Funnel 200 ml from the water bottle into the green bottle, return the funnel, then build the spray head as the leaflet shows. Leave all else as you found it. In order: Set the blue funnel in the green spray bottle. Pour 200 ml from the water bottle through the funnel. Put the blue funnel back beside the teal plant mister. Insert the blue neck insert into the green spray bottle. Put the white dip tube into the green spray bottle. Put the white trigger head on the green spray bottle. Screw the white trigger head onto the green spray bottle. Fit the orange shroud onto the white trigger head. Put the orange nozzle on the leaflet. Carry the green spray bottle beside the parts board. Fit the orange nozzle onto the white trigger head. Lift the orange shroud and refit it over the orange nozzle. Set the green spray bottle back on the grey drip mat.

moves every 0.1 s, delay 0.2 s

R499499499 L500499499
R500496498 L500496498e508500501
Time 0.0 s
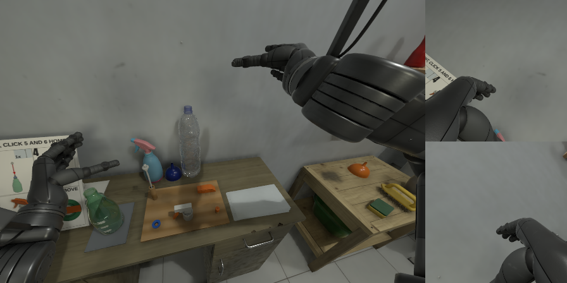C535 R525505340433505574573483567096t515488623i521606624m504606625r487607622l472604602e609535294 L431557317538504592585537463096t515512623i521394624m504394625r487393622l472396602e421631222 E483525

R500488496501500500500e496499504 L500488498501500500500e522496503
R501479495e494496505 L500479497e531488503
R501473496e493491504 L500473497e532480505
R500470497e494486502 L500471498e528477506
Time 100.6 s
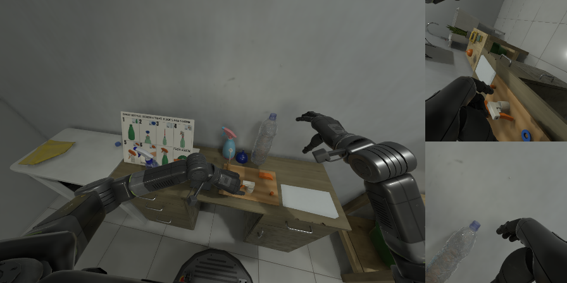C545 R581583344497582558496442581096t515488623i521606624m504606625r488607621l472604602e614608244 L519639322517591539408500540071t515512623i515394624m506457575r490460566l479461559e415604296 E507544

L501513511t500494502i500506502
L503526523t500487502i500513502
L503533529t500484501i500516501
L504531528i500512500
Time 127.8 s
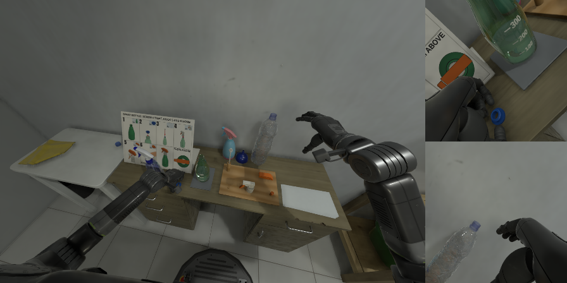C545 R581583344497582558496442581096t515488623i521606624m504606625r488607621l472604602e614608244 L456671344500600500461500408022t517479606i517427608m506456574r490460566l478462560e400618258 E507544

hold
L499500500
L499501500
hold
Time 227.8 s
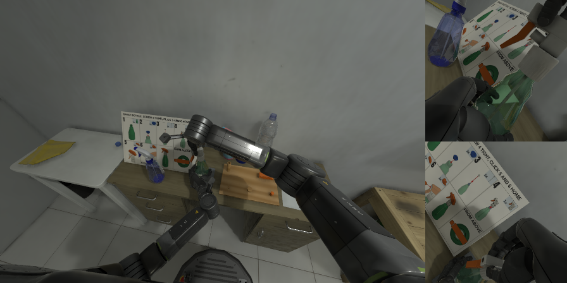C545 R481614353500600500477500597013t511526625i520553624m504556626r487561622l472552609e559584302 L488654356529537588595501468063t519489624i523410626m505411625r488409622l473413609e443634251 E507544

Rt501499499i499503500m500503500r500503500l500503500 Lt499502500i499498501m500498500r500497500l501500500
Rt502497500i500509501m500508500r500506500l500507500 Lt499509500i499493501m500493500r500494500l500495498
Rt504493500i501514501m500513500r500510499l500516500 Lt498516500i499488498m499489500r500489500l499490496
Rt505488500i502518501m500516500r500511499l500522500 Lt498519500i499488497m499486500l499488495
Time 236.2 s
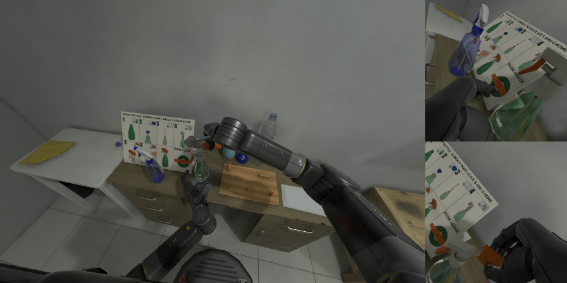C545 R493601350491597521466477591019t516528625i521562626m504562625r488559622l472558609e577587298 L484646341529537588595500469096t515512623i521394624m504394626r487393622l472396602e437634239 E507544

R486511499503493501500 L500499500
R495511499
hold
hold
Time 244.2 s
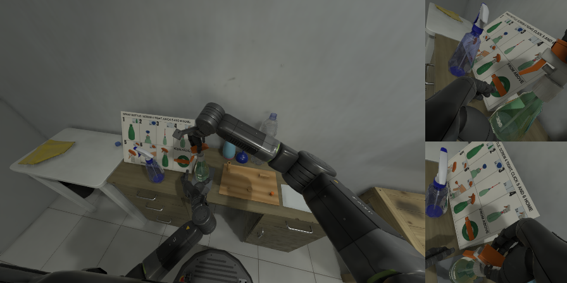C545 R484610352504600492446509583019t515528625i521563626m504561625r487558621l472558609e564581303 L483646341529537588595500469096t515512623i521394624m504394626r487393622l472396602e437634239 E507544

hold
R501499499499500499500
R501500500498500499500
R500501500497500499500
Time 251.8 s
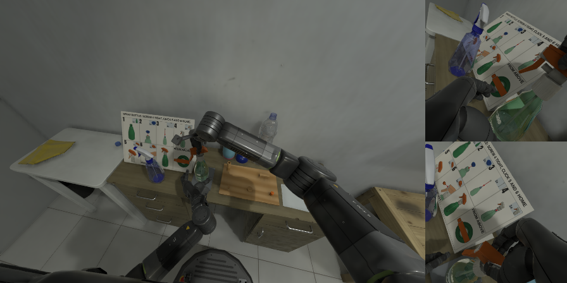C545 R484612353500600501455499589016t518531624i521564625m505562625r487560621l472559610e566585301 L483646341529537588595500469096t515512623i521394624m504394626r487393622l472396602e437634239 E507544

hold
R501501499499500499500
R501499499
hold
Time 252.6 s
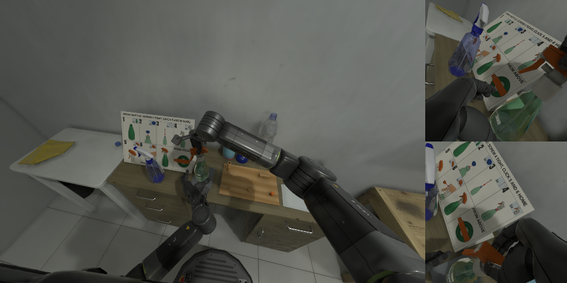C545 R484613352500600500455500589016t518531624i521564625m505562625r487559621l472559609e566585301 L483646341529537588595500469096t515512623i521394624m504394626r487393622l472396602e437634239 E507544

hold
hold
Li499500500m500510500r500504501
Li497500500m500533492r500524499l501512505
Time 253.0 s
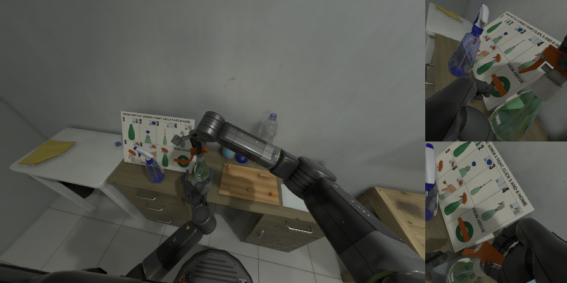C545 R484613352500600500455500589016t518531624i521564625m505562625r487559621l472559610e566585301 L483646341529537588595500469096t515512623i521394624m504394626r487393622l472396602e437634239 E507544

Li495500500m501557467r501558480l504543503
Li495500500m502548453r503559455l507562480
Lm502524461r503536451l505548456
Ll503520459
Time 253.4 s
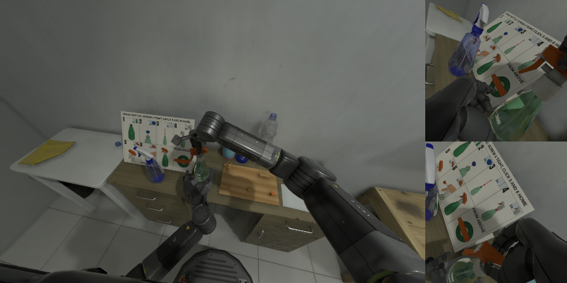C545 R484613352500600500455500589016t518531624i521564625m505562625r487559621l472559610e566585301 L483646341529537588595500469074t515512623i516395624m505451594r488451601l476442604e437634239 E507544

Lm500501494r500501489l500501477
Ll500499492
Lr500500498l500499497
Lr500499496l501500498
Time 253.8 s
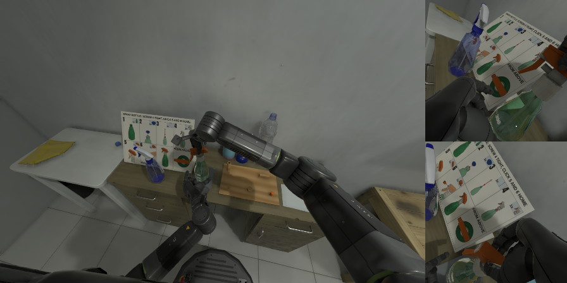C545 R484613352500600500455500589016t518531624i521564625m505562625r487559621l472559610e566585301 L483646341529537588595500469072t515512623i515394624m506456575r490461570l478461561e437634239 E507544

hold
Lr500500498
hold
hold
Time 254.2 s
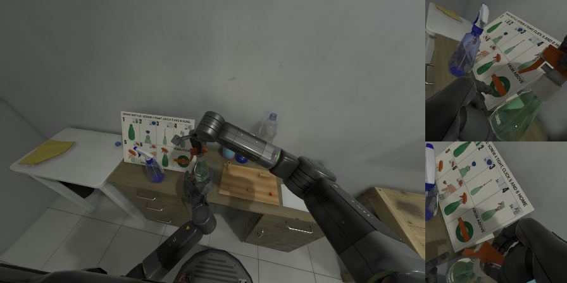C545 R484613352500600500455500589016t518531624i521564625m505562625r487559621l472559610e566585301 L483646341529537588595500469072t515512623i515394624m506456575r490460566l479461559e437634239 E507544

hold
hold
hold
hold
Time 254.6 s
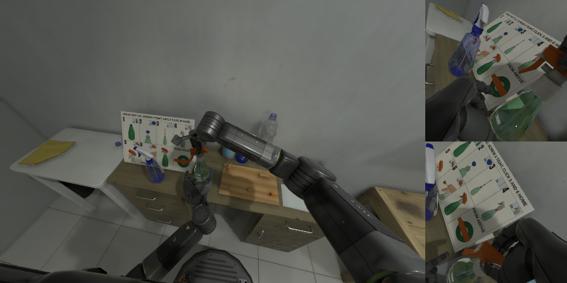C545 R484613352500600500455500589016t518531624i521564625m505562625r487559621l472559609e566585301 L483646341529537588595500469072t515512623i515394624m506456575r490460566l479461559e437634239 E507544

hold
L499502491497508500500t500493502i500508502
L499503482493517501500t500488502i500513502
L503504476492524502500t500485501i500516501
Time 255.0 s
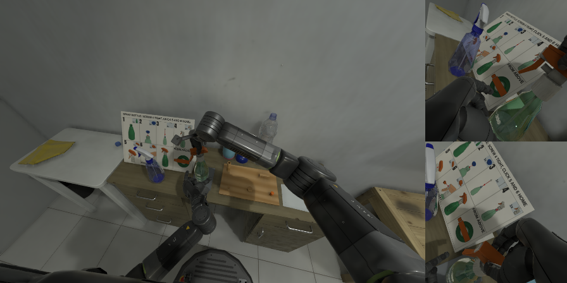C545 R484613352500600500455500589016t518531624i521564625m505562625r487559621l472559610e565585301 L483646340532538587594499466069t515511623i515396624m506456575r490460566l479461559e434634238 E507544

L509504476493527503500t500489500i500512500e450486498
Rt501535484m500488495 L517506479495530504500t500491500i500511500
R501503500 L524505484497531505500t500490500i500512500
L531505488499531506500t500489500i500511500
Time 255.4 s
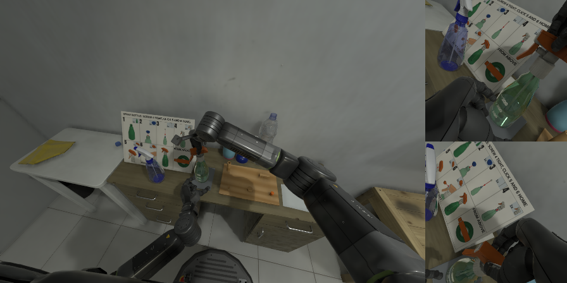C544 R484613352500600501455500589016t518531624i521564625m504562625r487559621l472559609e566585301 L488649330558548566576498434044t515495625i515415625m506456575r490460566l479461559e416629237 E507544

L537504491501530507500t500491500i500505500e481490531
L540504493502530507500t500502500e487491538
L542503495503531507500t500495499i501510499m500500498r500499499e493490543
L546503497503531508500t500500499i500502500m501500500r500499500e500490550
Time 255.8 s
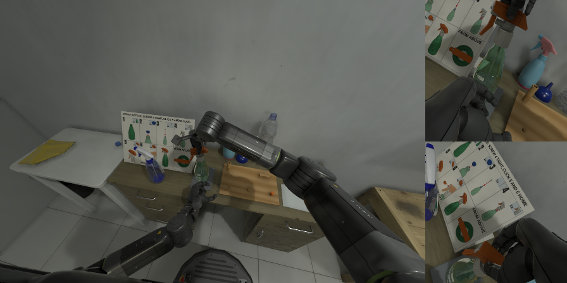C545 R484613352500600501455500589016t518531624i521564625m504562625r487559621l472559610e566585301 L502651324575554537542504409030t515485625i515424626m506457575r490460566l479461559e408625247 E507544

L549502499503530510500t500495500e509488559
L555502501502529512500m500500501e520486568
L559501504502528513500e531480573
L564500507502528515500
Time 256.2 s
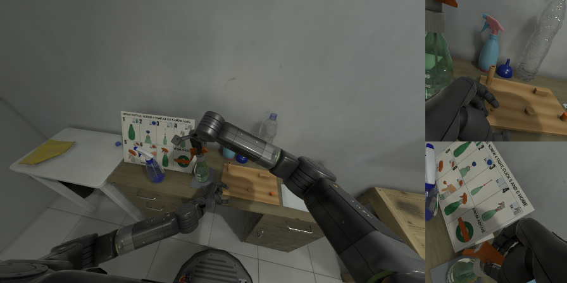C545 R484613352500600500455500589016t518531624i521564625m504561625r487559621l472559609e566585301 L522653322577563507501510401025t515482625i515426626m507457574r490459566l479461559e411621269 E507544

L567498509502527517500
L569497511502524518500
L568497512503522518500e576452559
R501503499 L560497511503519516500e574451544
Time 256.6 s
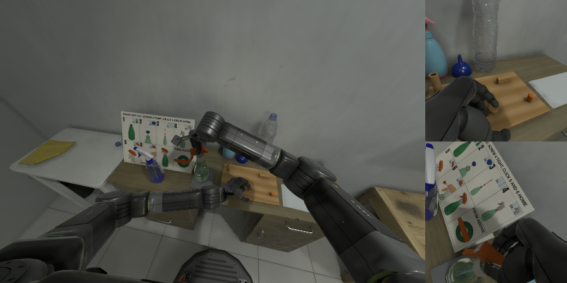C545 R484613352500600500455500589016t518531624i521564625m504561625r487559621l472559610e566585301 L548654324560578483463508407025t515481625i515426626m506457574r490459566l479461559e432609298 E507544

L552496511503516514500e569454529
L541497508502512511500e558464515
L531496506502509508500e545477504
L517497503
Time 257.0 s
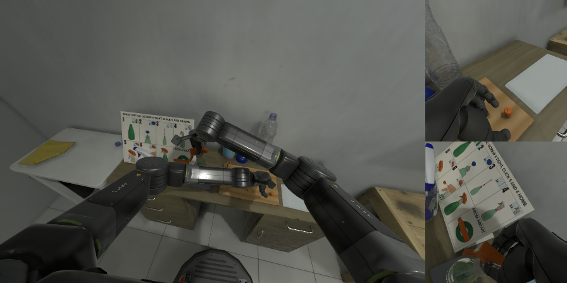C545 R484612352500600500455500589016t518531624i521564625m504561625r487559621l472559610e565585301 L568654328538589474442501419025t515481625i515426626m506457574r490459566l479461559e459591310 E507544

L506497501501501502500
L500499500
hold
hold
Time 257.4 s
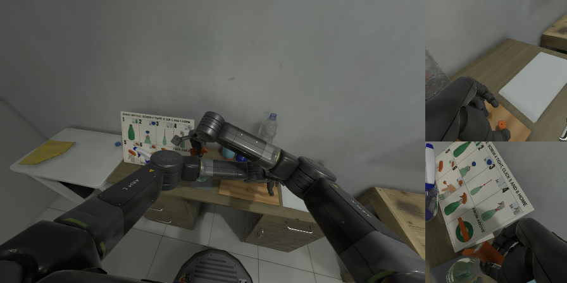C545 R484613352500600500455500589016t518531624i521564625m504561625r487559621l472559610e565585301 L572654329533591474438500421025t515481625i515426626m506457574r490459566l479461559e466588310 E507544

L500505499t500494500i500505500e500509496
L500512500e500516491
L499516500t500496499i500503499e501520488
L499514500t500487497i501512497m500500498r500500498l500499499e501518488
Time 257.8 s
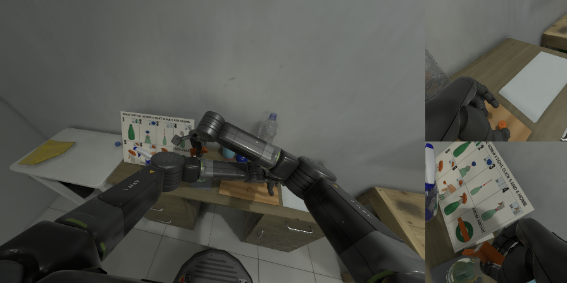C545 R484613352500600500455500589016t518531624i521564625m504561625r487559621l472559610e565585301 L572655329533591474438500421020t515478625i515428626m506457574r490459566l479461559e466589310 E507544

L499512499t500495499i500505499m500500499r500501500l500499500e502513491
L500509499t501488497i501512497m500500498r500500498l500500499
L500505500t500506502i499495502m500500501r500500501l500500501
Lt499507502
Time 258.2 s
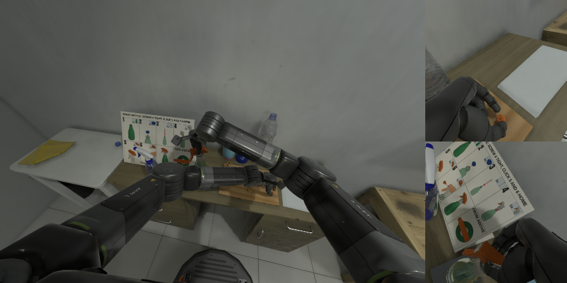C545 R484613352500600500455500589016t518531624i521564625m504561625r487559621l472559610e565585301 L572661329533591474438500421005t516468623i516438624m506457573r490460565l479460559e467597305 E507544

Lt499509502i499492502
Lt500504500i500497500
Lt500501500i500499500
hold
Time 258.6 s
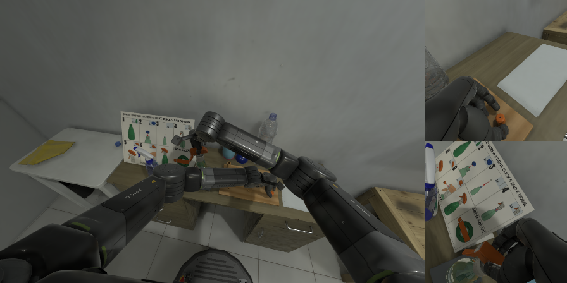C545 R484613352500600500455500589016t518531624i521564625m504561625r487559621l472559610e565585301 L572662329533591474438500421016t515475625i515431626m506457574r490460566l478461560e467597305 E507544

hold
Rt500535484 L500499499
hold
hold
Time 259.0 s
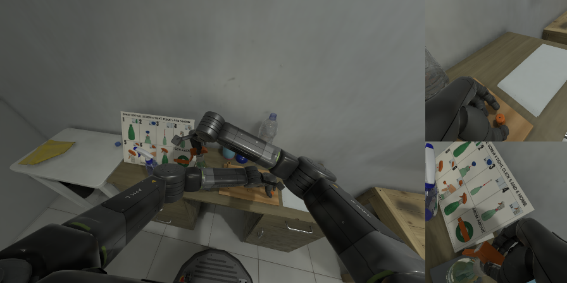C545 R484613352500600500455500589016t518531624i521564625m504561625r487559621l472559610e565585301 L572662329533591474439500421016t515475625i515431626m506457574r490460566l478461560e467597305 E507544

Lt500494500i500506500
hold
Lt500494500i500506500
Lt500495500i500506500
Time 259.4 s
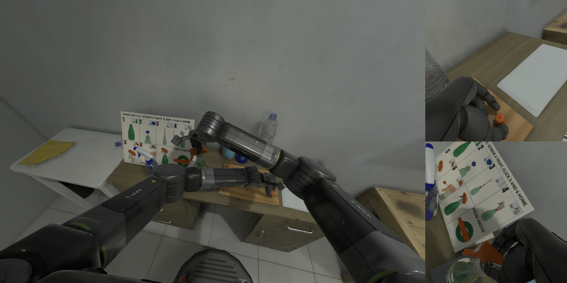C545 R484613352500600500455500589016t517531624i521564625m504561625r487559621l472559610e565585301 L572662329533591474439500421010t515471625i515435626m506457574r490460566l478461560e467597305 E507544

Lt500495500i501506500
Lt500495500i501507500
Lt500496498i500505498
Lt501491497i501508497m500500498r500500498l501500498
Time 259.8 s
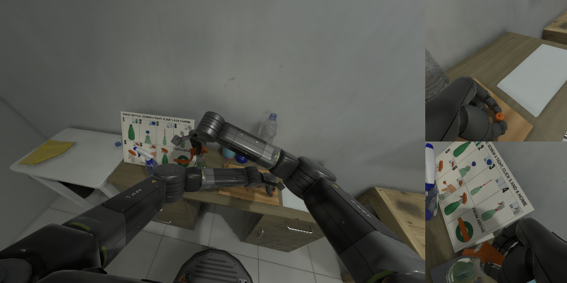C545 R484613352500600500455500589016t517531624i521564625m504561625r487559621l472559610e565585301 L572662329533591474439500421004t515468625i516440627m506457574r490460566l478461560e467597305 E507544

Lt501488496i501510496m500500497r500500497
Lm500500497r500500497l501500497
Li502510497m500500497r500500497
Lm500500497r500500497l501500498
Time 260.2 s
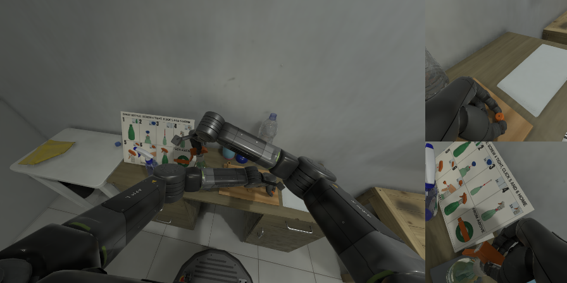C545 R484613352500600500455500589016t517531624i521564625m504561625r487559621l472559610e565585301 L572662329533591474439500421003t515467625i516441626m506457571r490460564l479460557e467597305 E507544

Lm500500497r500500497l500500498
hold
Lm500500497r500500497l500500498
L499495499
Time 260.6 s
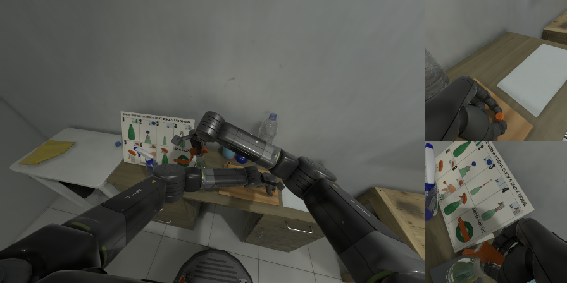C545 R484613352500600500455500589016t517531624i521564625m504561625r487559621l472559610e565585301 L572662329533591474439500421003t515467625i516441626m506456568r490460560l479460555e467597305 E507544

L496480499500499498500m500500497r500499497l500499498
L490466499498497496500
L473467499495492489500t502488497m500499498l500499498
L456477498492487481500
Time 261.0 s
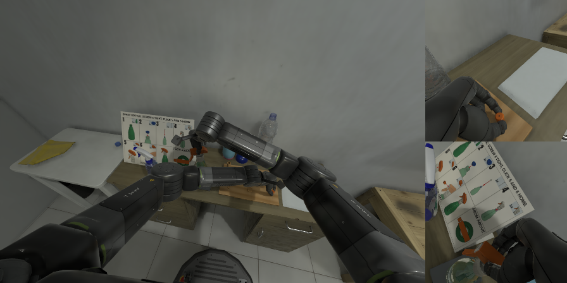C545 R484613352500600500455500589016t517531624i521564625m504561625r487559621l472559610e565585301 L571655329536590474440501420003t515467624i516441626m506456565r490459557l478460552e462596307 E507544

L445486497490484477500t502489497m500499498r500499499l500499499
L444488496490483476500
L444490496490483476500e434534454
L445491496490483476500r499498499e442529448
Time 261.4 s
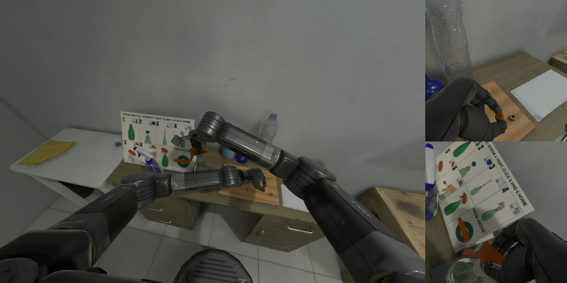C545 R484613352500600500455500589016t517531624i521564625m504561625r487559621l472559609e566585300 L553647328565572475459505409004t516467625i516441626m506455563r490458556l478458551e435609298 E507544

L445490497490483475500
L446489498490483475500
L445488499491483475500
L444487499492482475500
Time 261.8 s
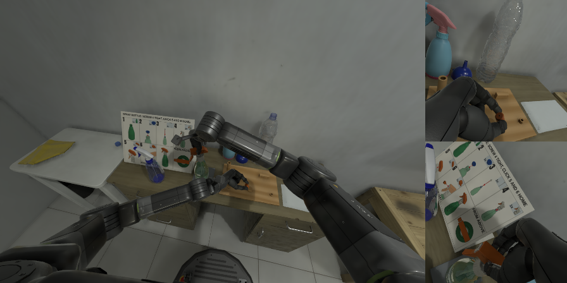C545 R484613352500600500455500589016t517531624i521564625m504561625r487559621l472559610e566585301 L532641328589543485483502402004t516467625i516441626m506455563r490457556l478458551e415619276 E507544

L443486500493482475500
L443485501493482475500
L444484503493482474500
L444483504494482474500
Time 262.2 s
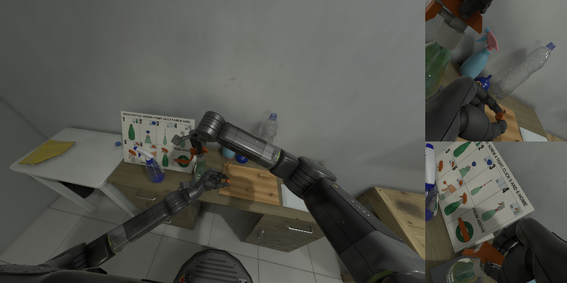C545 R484613352500600500455500589016t517531624i521564625m504561625r487559621l472559610e566585301 L509634329599510506507493400004t516467625i516441626m506455563r490457556l478458551e406623250 E507544

L443482508493482475500
L443481512493484476500
L446480519492486479500
L450480524492489482500
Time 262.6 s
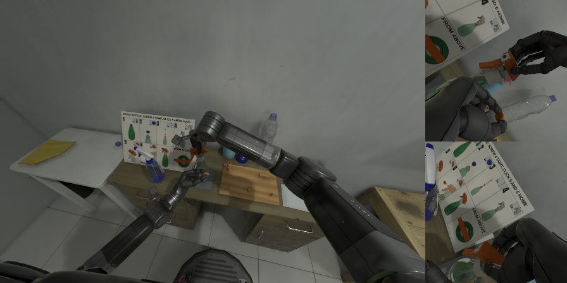C544 R484613353500600500455500589016t517531624i521564625m504561625r487559621l472559610e566585301 L486625333593479529525479405004t516467625i516441626m506455563r490457556l478458551e405623232 E507544

L458481525493492486500
L468484524494494488500
L487489520495496492500
L504493515497497495500
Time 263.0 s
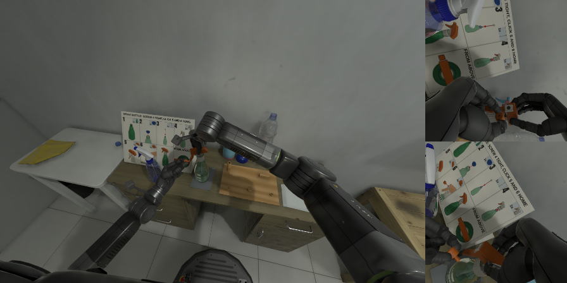C545 R484613352500600500455500589016t517531624i521564625m504561625r487559621l472559609e566585301 L469618342584465542530465411004t516467625i516441626m506455563r490457556l478458551e402621231 E507544

L509497508
hold
L501500501
hold
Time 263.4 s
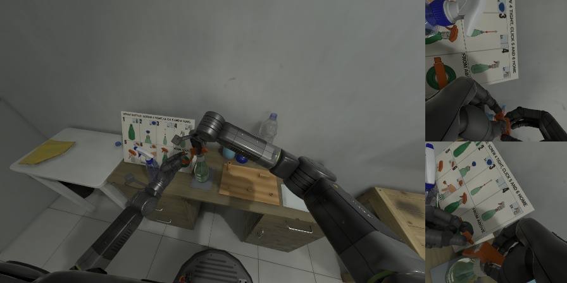C545 R484613352500600500455500589016t517531624i521564625m504561625r487559621l472559610e566585301 L468615347580461546530460413004t516467625i516441626m506455563r490457556l478458551e406624233 E507544

L501499500
L502500500
L503500500500498500500
L504500500500497500500
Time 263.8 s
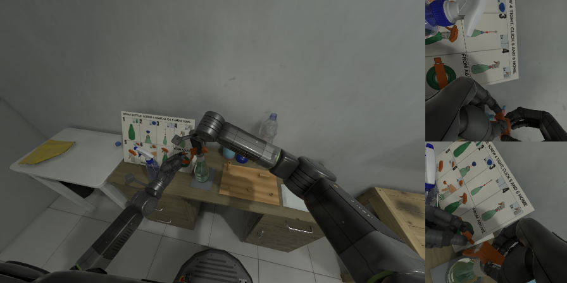C545 R484613352500600500455500589016t517531624i521564625m504561625r487559621l472559609e566585301 L469615347580461546530460413004t516467625i516441626m506455563r490457556l478458551e407624233 E507544

L505500500500497499500
L505500501500497499500
L505500502
L506499501
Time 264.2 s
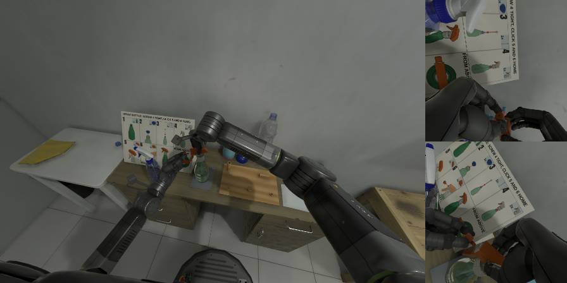C545 R484613352500600500455500589016t517531624i521564625m504561625r487559621l472559610e566585301 L470616347577460549533460415004t516467625i516441626m506455563r490457556l478458551e413627231 E507544

Rt499535484r501497499 L506499501
L505499501
R501499500500500500500 L501499500
hold
